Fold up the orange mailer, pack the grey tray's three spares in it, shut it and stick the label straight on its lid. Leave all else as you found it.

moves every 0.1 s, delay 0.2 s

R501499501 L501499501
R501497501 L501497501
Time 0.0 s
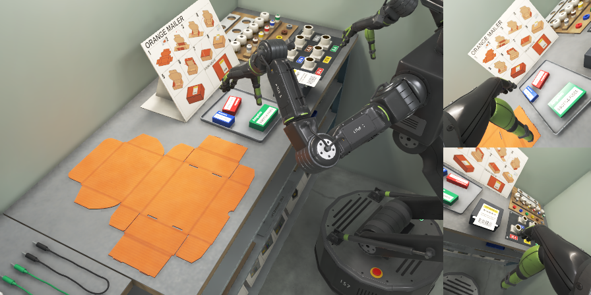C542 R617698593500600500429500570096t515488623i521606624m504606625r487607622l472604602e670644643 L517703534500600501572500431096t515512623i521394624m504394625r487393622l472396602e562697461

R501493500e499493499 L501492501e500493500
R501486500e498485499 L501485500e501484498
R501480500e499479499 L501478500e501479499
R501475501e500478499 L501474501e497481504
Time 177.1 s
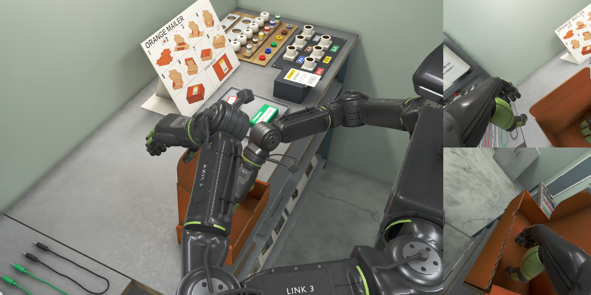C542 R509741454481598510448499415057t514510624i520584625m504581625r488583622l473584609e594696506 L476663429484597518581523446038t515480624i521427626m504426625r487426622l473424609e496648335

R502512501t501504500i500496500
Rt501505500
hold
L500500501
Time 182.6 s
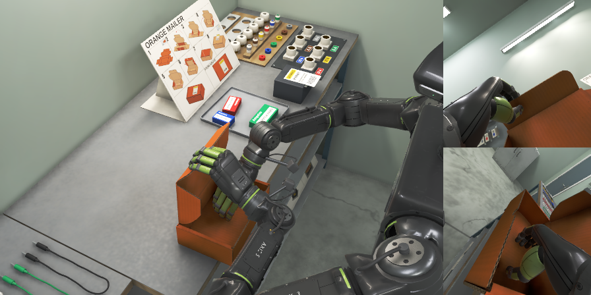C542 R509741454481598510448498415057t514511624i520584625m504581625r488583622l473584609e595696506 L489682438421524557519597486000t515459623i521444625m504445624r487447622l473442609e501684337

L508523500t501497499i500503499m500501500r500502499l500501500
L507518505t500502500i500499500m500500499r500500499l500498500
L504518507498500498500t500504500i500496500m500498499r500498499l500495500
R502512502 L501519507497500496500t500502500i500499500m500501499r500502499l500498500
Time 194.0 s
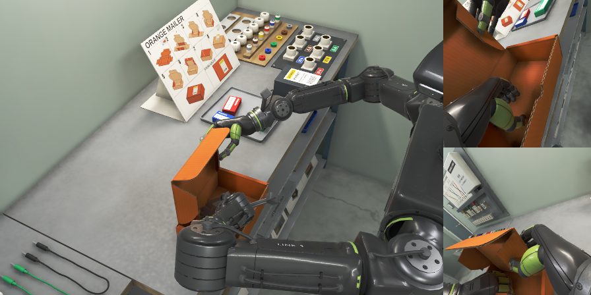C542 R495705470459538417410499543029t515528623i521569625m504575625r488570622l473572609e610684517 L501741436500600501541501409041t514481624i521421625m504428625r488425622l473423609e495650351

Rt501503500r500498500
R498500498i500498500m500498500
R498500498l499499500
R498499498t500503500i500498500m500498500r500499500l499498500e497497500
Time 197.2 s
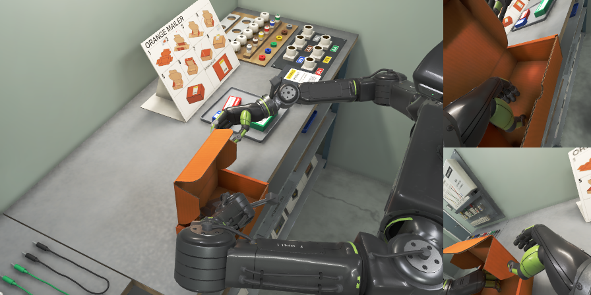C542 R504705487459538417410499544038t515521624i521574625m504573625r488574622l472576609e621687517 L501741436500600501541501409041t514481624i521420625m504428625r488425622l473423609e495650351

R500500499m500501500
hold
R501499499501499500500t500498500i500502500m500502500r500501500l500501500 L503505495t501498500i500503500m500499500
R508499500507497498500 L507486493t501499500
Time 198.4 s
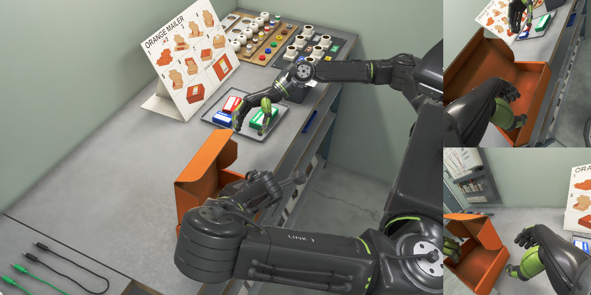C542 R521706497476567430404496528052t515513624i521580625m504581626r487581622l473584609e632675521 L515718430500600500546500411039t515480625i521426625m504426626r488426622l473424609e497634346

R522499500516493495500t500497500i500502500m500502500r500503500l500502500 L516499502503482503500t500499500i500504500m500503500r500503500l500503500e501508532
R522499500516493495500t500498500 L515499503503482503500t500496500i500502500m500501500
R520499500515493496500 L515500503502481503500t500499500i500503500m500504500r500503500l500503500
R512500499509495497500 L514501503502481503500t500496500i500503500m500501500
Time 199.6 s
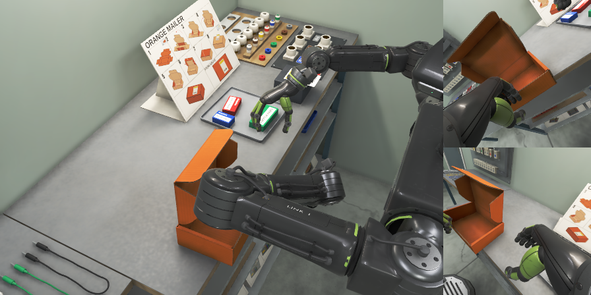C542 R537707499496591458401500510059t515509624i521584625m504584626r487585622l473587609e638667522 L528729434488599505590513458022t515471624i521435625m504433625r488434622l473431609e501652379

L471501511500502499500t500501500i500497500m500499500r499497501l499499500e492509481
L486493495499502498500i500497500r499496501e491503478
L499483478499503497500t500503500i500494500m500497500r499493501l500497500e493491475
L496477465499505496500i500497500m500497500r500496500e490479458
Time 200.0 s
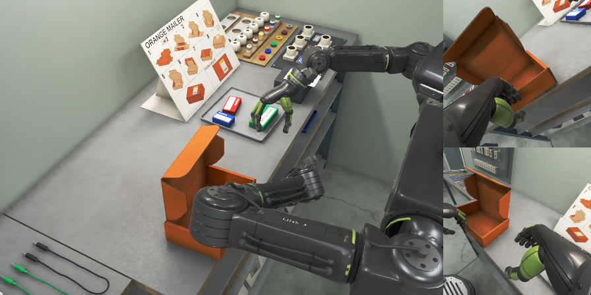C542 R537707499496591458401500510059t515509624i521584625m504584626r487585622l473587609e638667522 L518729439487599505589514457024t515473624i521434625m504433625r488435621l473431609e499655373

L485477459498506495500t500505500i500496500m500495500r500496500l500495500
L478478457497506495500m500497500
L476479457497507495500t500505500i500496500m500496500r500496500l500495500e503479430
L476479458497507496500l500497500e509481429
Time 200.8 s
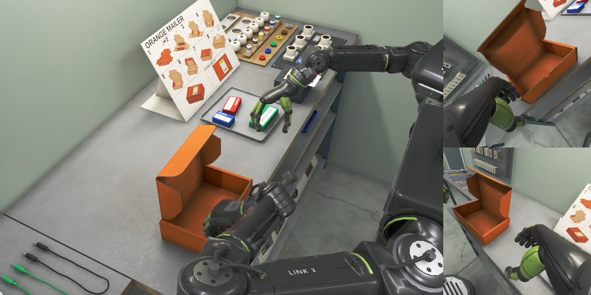C542 R536707499496590458401500510059t515509624i521584625m504584626r487585622l473587609e638667522 L504712408500600500581500442040t514481624i521425625m504425625r487424622l473422609e499640324

L477476460500511500500t500504500i500496500m500496500r500496500l500496500
L477476460500511500500i500498500
L478478462499510500500
L487486477499507500500
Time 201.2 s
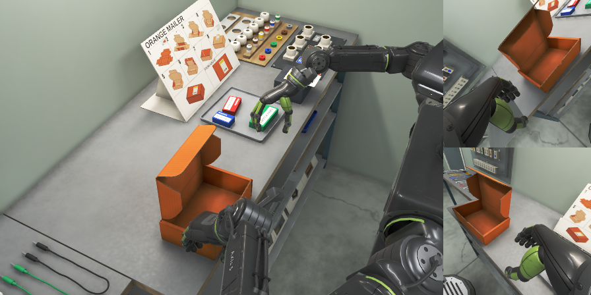C542 R536707499496591458401500510059t515509624i521584625m504584626r487585622l473587609e638667522 L493701388501600500570499429050t515485624i521421625m504420625r487420622l473418610e518644292

L496494492
hold
hold
hold
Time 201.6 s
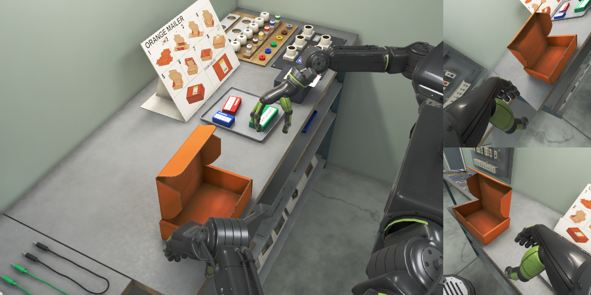C542 R536707499496591458401500510059t515509624i521584625m504584626r487585622l473587609e638667522 L488696380501600500564499423051t515486624i521420625m504419625r487419622l473417609e522646287

hold
R502499499 L502500498
R502499499 L501500497
L501499498
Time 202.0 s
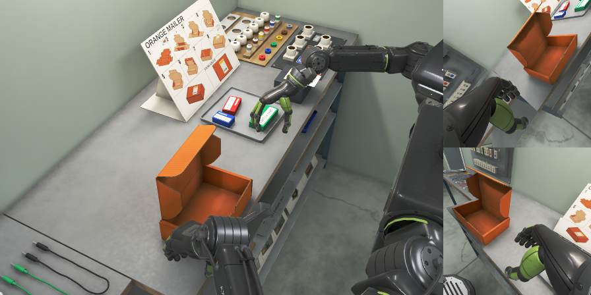C542 R536707499496591458400500510059t515509624i521584625m504584626r487585622l473587609e638667522 L488696380501600499564499423051t515486624i521420625m504419625r487419622l473417609e522646287

hold
hold
hold
B504500500
B514500500
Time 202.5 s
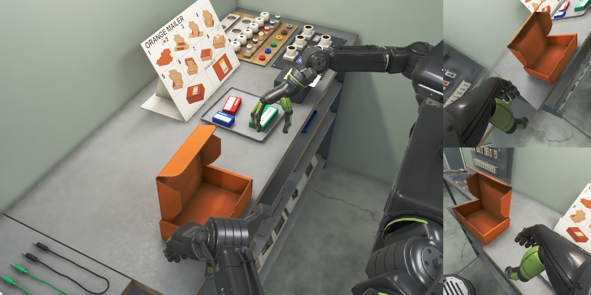C542 R537707499496591458401500510059t515509624i521584625m504584626r487585622l473587609e638667522 L488696380501600499564499423051t515486624i521420625m504419625r487419622l473417609e523646287

B525500500
B529500500
B523500500
hold
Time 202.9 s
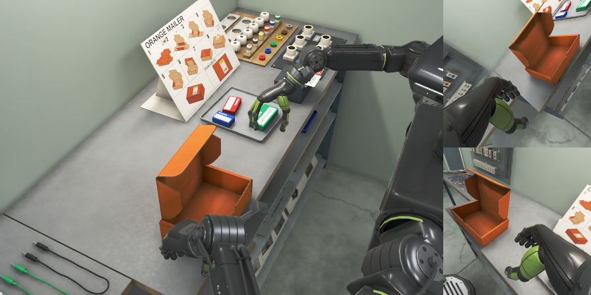C542 R531707502495591458401500510059t515509624i521584625m504584626r487585622l473587609e630667526 L483696382500600499564499423052t515486624i521420625m504419625r487419622l473417609e515646291

hold
hold
hold
hold
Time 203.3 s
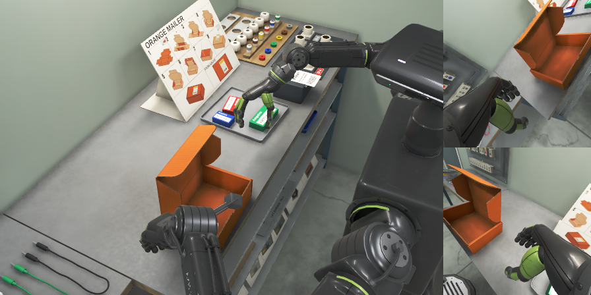C542 R525708505496590457400501510059t515509624i521584625m504584626r487585622l473587609e629667527 L477697385501600499564498423052t515486624i521420625m504419625r487419622l473417609e513647292

hold
hold
hold
hold
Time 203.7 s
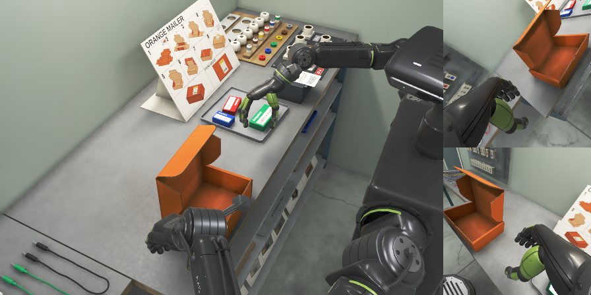C542 R527707504496591458401500510059t515509624i521584625m504584626r487585622l473587609e628667527 L478696385501600499564499423052t515486624i521420625m504419625r487419622l473417609e513646292

hold
R490503518506505499500t500497500i500503500m500503500r500502500
R478509538511509497500t500495500i500506500m500505500r500505500l501501500
R474511545513511496500t500495500m500505500l501502500
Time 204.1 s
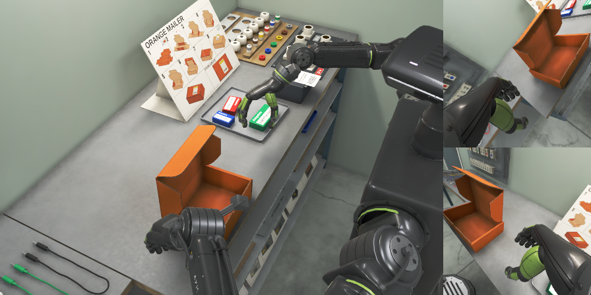C542 R527707504496591458401500510059t515509624i521584625m504584626r487585622l473587609e629667527 L479696384501600499564499423052t515486624i521420625m504419625r487419622l473417609e513646292

R474510545514511496500t500495500i500504500m500505500r500505500l500506499
R475509544514511496500t500496500i500504500m500504500r500504500l499506498
R475509543514512496500t500495500i500505500m500505500r500505500l499505498
R476510544514511497500t500496500m500504500l499505498
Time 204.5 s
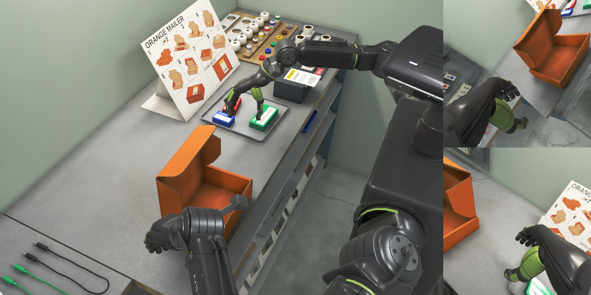C542 R515712525496597477404502527072t515503624i521590625m504590626r487591622l473591608e615671527 L478696385501600499564499423052t515486624i521420625m504419625r487419622l473417609e513646292

R477514543513510497500t500495500i500504500m500505500r501505500l499506498
R482523537510508498500t500496500i500504500m500504500
R488530529507505499500e480508495
R496522517
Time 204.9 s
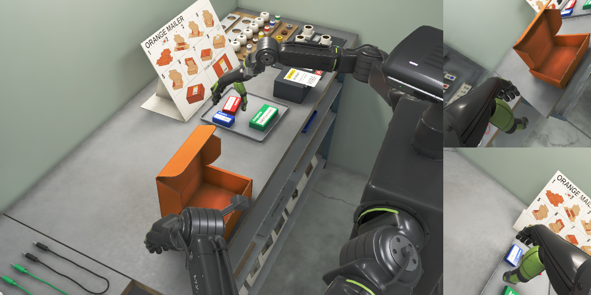C542 R506717542499600494409501540081t515498624i521595625m504595626r487596622l472596607e604673526 L478696385501600499564499423052t515486624i521420625m504419625r487419622l473417609e513646292

R500507506
hold
hold
R500499499
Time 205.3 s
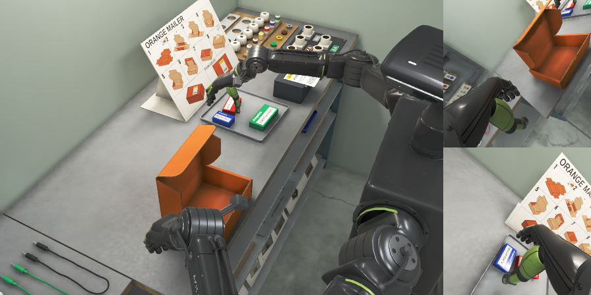C542 R502726550500600500410500544087t515496624i521598625m504598626r488598622l472598606e599676525 L478696385501600499564499423052t515486624i521420625m504419625r487419622l473417609e513646292

hold
R499499500
hold
R500499500
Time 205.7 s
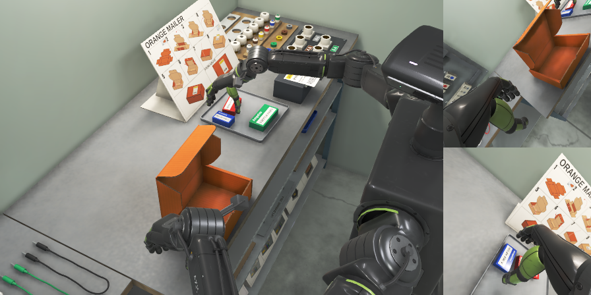C542 R502726550500600500410500544087t515496624i521598625m504598626r488598622l472598606e599676525 L478696385501600499564499423052t515486624i521420625m504419625r487419622l473417609e513646292

hold
hold
R501513499500504500500
R501528500500508500500
R501531500500506499500
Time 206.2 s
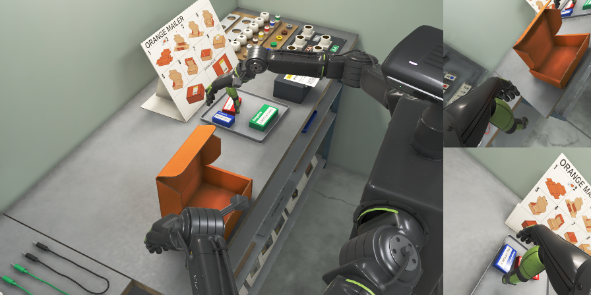C542 R502726551499600500411499545087t515496624i521598625m504598626r488598622l472598606e598677524 L478696385501600499564499423052t515486624i521420625m504419625r487419622l473417609e513646292

R501523500
R502512499500501500500
R502503499
hold
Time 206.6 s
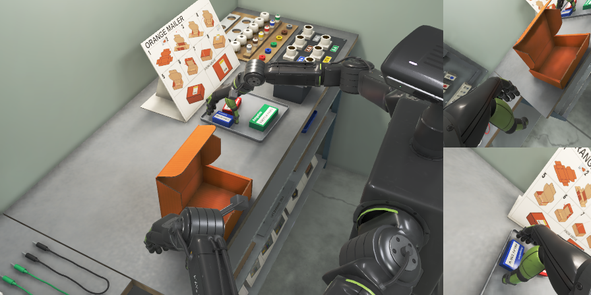C542 R502738551501600500414501551087t515496624i521598625m504598626r488598622l472598606e597681523 L478696385501600499564499423052t515486624i521420625m504419625r487419622l473417609e513646292

R501499500t500506500i500493500m500495500r500495500l501498501
Rt500512500i500487500m500489500r500489500l501493503
Rt500512500i500487500m500489500r500489500l501492503
Rt500511500i500494500m500488500r500489500l500490503
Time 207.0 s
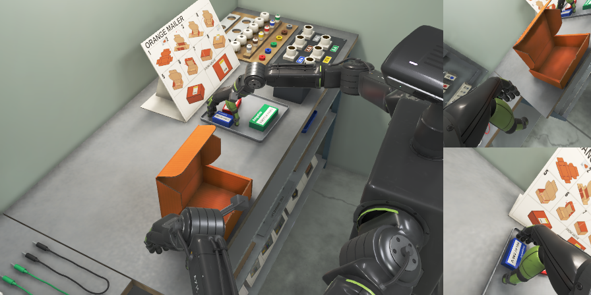C542 R502739551500600500414500552084t515497624i521596625m504597626r488597622l472598606e597681523 L478696385501600499564499423052t515486624i521420625m504419625r487419622l473417609e513646292

Rt500504500i500494500m500495500r500496500l500493501
Rt500499500i500499500m500500499r500495500l500493500
Rt500504500i500497500m500500499r500496500
Rt500510500i500496500m500499500
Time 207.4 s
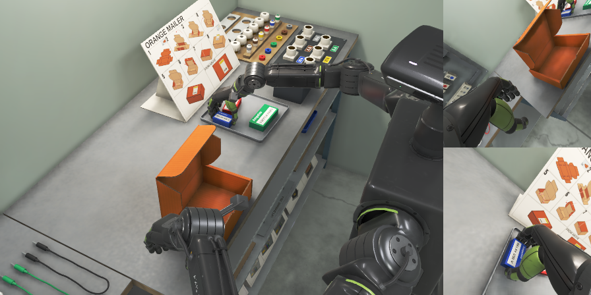C542 R502739551500600500414500552062t515508624i521585625m504585626r488584622l473586609e597681523 L478696385501600499564499423052t515486624i521420625m504419625r487419622l473417609e513646292

Rt500514499i500495500m500497500r500499499
hold
R501500500i499493500m500496500l499498500
hold
Rr500498500
hold
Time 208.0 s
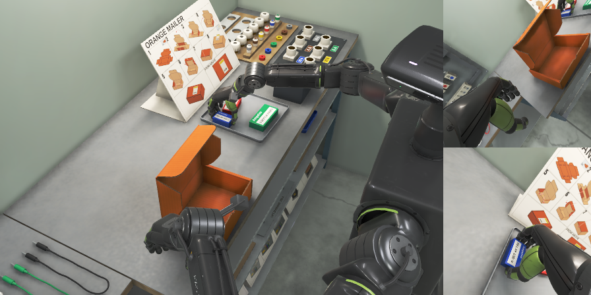C542 R502739551500600500414500552060t515509624i521584625m504585625r488583621l472580609e597681523 L478696385501600499564499423052t515486624i521420625m504419625r487419622l473417609e513646292

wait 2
R501485499
R501470497
R502456494
R504453487e507481507
R509462475500499500500
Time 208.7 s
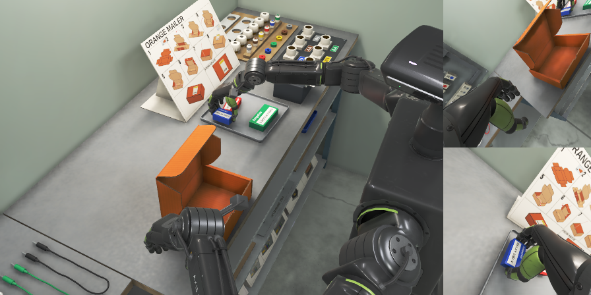C542 R502733550500600500414500552060t515509624i521584625m504584626r487583621l472580609e598679523 L478696385501600499564499423052t515486624i521420625m504419625r487419622l473417609e513646292

R515476463500498500500
R519488455500498500500
R521494450499498500500
R522497448499498500500
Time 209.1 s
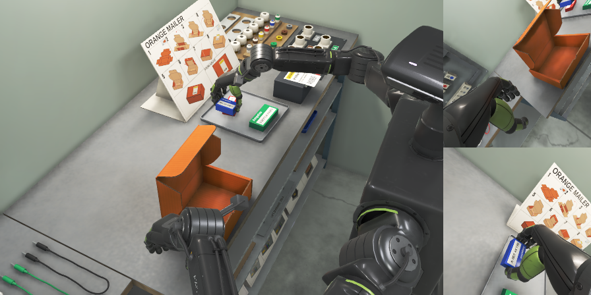C542 R507717538500600501414499550060t515509624i521584625m504584626r487583621l472580609e606673526 L478696385501600499564499423052t515486624i521420625m504419625r487419622l473417609e513646292

R522496448500498500500
R522497447500497499500t499512499m500496499
R521497447499497499500
R521497447e498501500
